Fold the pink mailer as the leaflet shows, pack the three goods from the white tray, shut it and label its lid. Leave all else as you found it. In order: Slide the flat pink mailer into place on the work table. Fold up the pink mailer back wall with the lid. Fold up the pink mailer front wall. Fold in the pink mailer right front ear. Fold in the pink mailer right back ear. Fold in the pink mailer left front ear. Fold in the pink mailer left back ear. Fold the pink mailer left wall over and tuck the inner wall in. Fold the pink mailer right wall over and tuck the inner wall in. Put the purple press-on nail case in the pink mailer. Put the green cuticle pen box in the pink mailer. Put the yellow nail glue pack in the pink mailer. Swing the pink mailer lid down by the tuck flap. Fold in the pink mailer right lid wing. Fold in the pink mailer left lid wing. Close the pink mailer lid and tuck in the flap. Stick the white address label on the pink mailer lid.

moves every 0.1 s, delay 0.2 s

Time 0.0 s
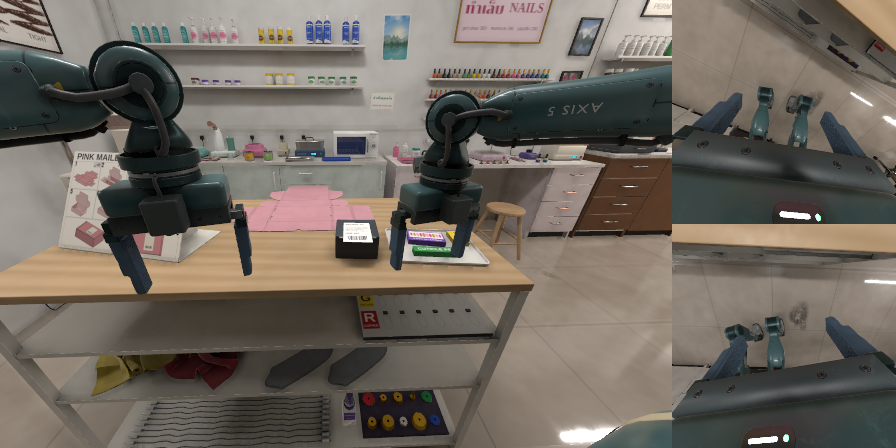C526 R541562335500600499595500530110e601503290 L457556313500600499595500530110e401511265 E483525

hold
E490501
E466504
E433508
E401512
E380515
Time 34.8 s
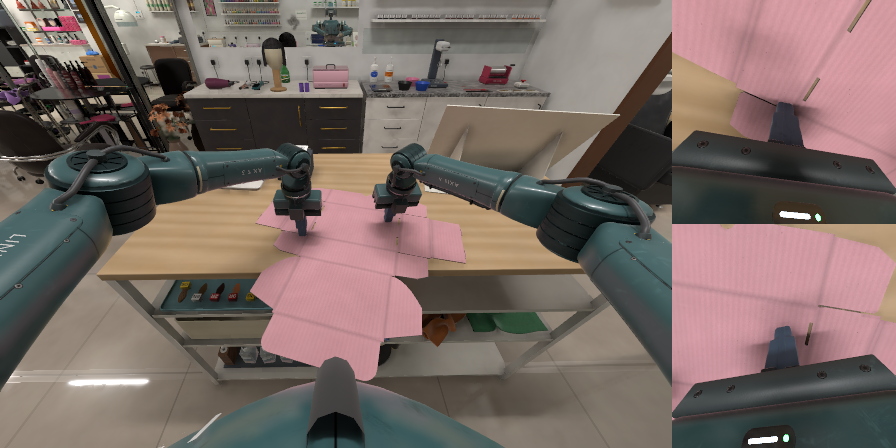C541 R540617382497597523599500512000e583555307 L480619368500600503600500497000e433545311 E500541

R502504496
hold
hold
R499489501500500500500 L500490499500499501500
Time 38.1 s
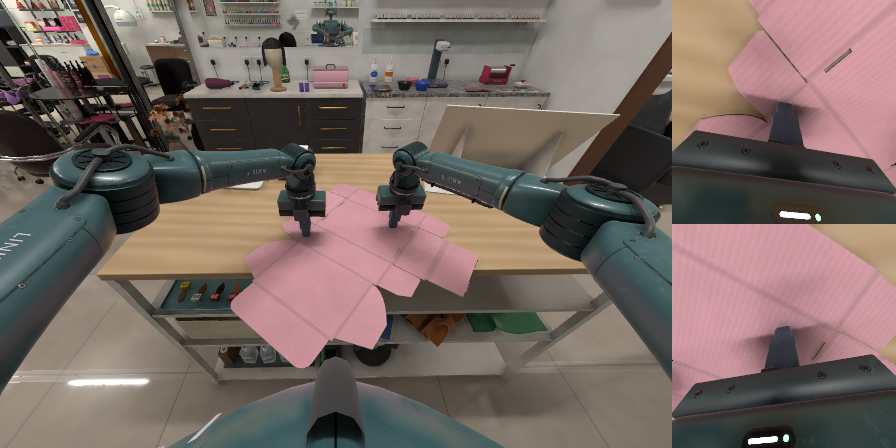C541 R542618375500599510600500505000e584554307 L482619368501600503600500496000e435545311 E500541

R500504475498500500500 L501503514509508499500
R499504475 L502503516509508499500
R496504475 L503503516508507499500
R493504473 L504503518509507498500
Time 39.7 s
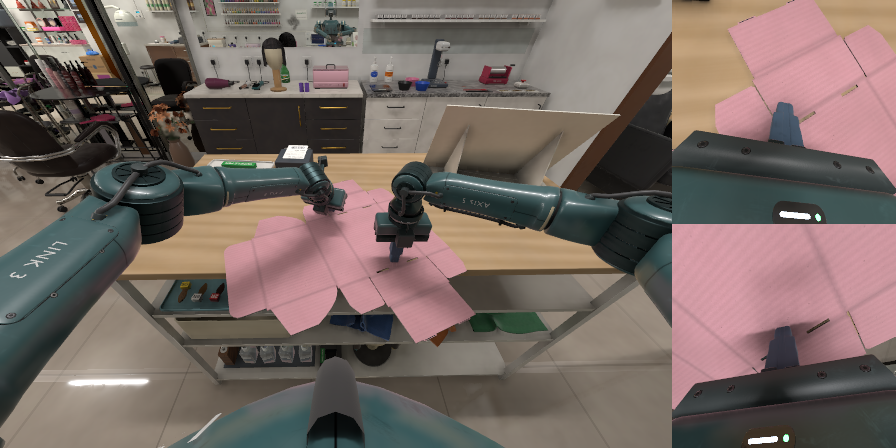C541 R537618345500600500600500501000e598555301 L500618394519580557595500468000e441549311 E500541

R499490502 L500489498499500500500
R498478507502499500500 L499477494497499500500
R492477525508497501500 L494478480492496501500
R487487543513494502500 L490490465487493502500e486477498
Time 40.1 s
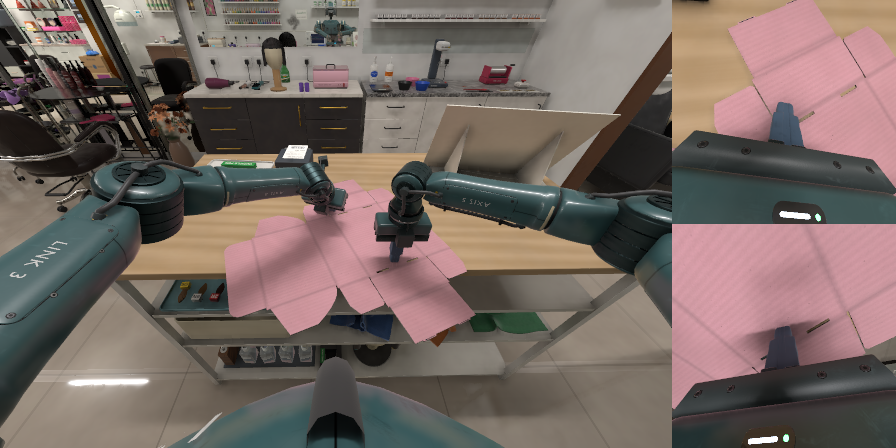C542 R537617345501600500600499501000e597554301 L500616394519580557595500468000e441548311 E500541

R484495552516493502500 L488499460484492503500e486482497
R484498553517493502500 L488502458483492503500e487488497
R484498554517493502500 L489502457483492503500
R484499554517493502500 L489501457483492503500
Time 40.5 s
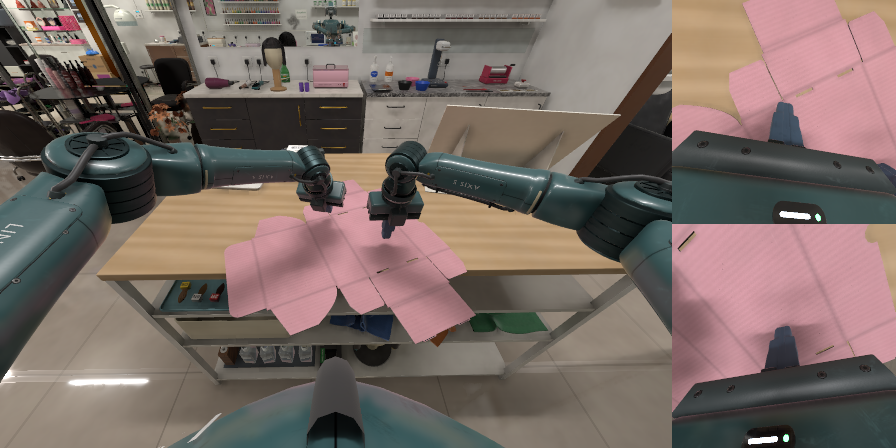C542 R532610361498599516600501508000e592551304 L497610381513589544597498476000e435540310 E500541

R484501552517493501500 L489502457483491502500
R486504546515494501500 L489502457483491502500
R491510529510496501500 L489503457483492503500
R496517513505498501500 L490506460485493503500
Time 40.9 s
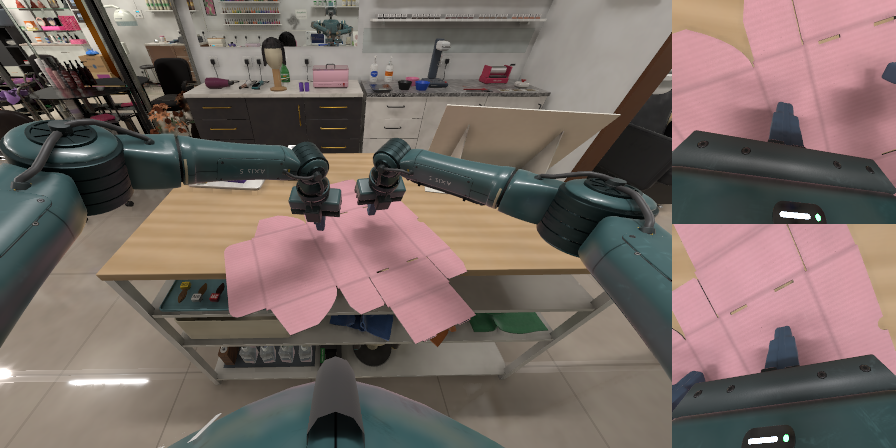C542 R525610384492592539598500519000e581553308 L492611363505597522599498489000e430536309 E500541

R499517505 L493513473490495502500
R500514502 L496518488494497501500
R500508500 L498518496
L500514499
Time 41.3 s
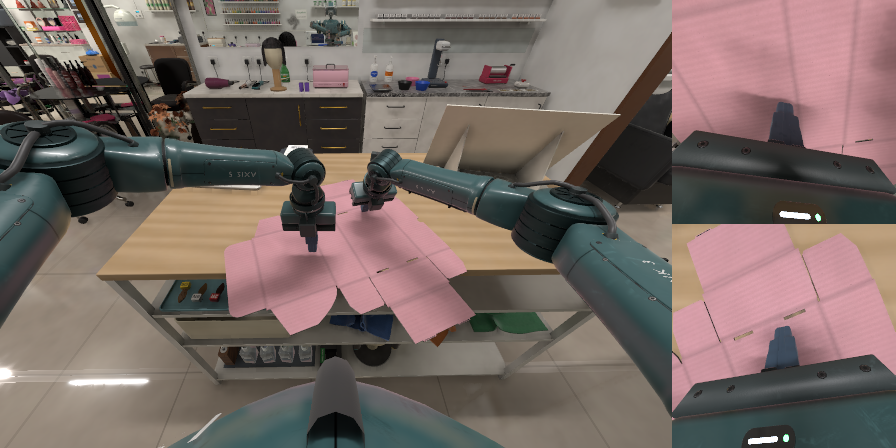C542 R523616392489588547597500522000e576557309 L488614347500600502600500499000e426537309 E500541

hold
L500504501
hold
hold
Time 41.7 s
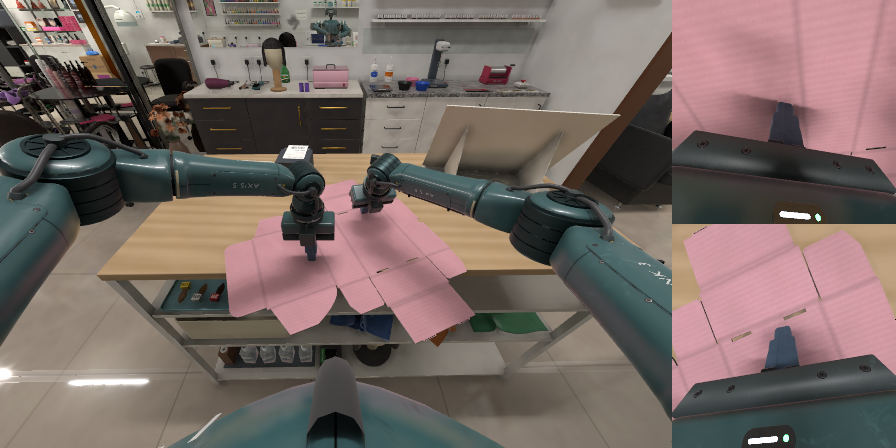C541 R523617393489587548597500522000e575558309 L487619346500600500600500500000e427540309 E500541

R508504496496501499500 L496504507
R516504491493502498500 L490504513
R523505485489503498500 L485504520
R526505481486504497500 L485504524
R526505477484505497500 L487504526
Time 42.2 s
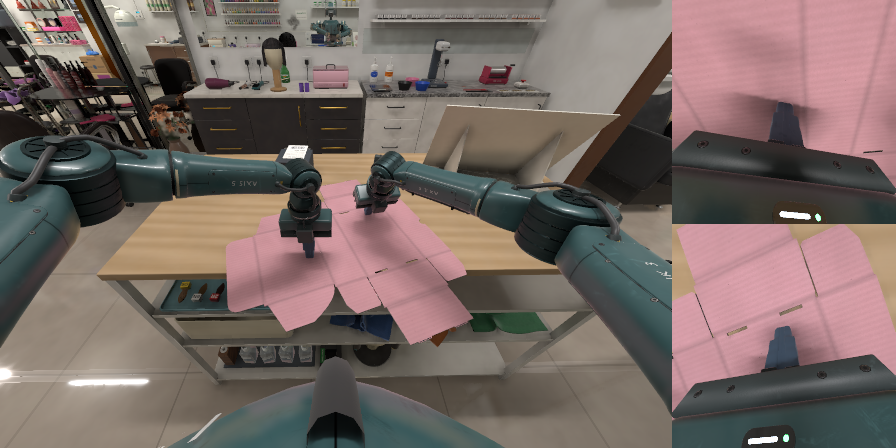C541 R526617390491590543598500521000e577557309 L485618349500600499600500500000e427540309 E500541

R524505475483505497500 L490504526
R518505479486505498500 L493503525
R513505483489506498500 L496503525502501500500
R510504484489506498500 L499503526504504500500
